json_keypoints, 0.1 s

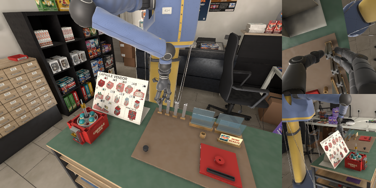R 514 -93 114, -1 1 -100, -72 69 1, 29, tips 0 -26 176, 15 25 178, -15 25 178. Base. Camera 1244 -208 650, -84 -4 -55, -3 100 -2
{"arm": {"points": [515.2, -93.4, 233.9, 532.0, -109.8, 113.7, 496.4, -75.6, 114.2], "thumb": [0.0, -26.5, 176.3], "index": [15.2, 25.4, 177.8], "middle": [-15.2, 25.3, 177.8]}, "base": [0.0, 0.0, 0.000]}

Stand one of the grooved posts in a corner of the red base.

{"arm": {"points": [515.4, -93.5, 233.7, 525.4, -103.0, 113.5, 503.8, -82.3, 113.8], "thumb": [0.0, -16.8, 176.3], "index": [15.2, 15.7, 177.8], "middle": [-15.2, 15.6, 177.8]}}
